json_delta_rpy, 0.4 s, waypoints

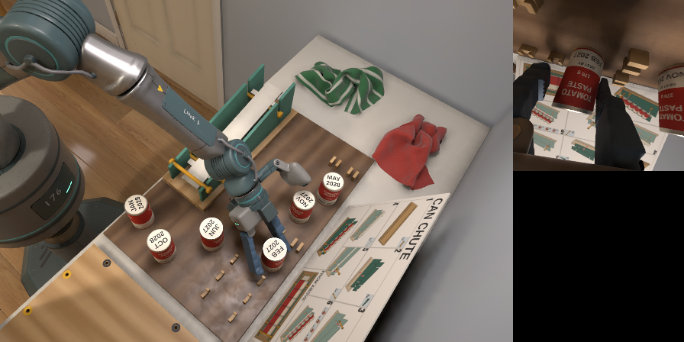R 786 25 57, 64 -30 -70, 42 91 -1, 72. Base. Camera 786 -282 885, -13 50 -86, 94 33 5

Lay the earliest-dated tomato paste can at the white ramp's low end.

{"arm": {"position": {"x": -0.5, "y": -0.4, "z": -0.1}, "rotation": {"roll": 0.4, "pitch": 0.3, "yaw": 0.2}, "grip": 0.35}, "base": {"forward": 0.1, "left": -0.1, "turn_left": 0.0}}
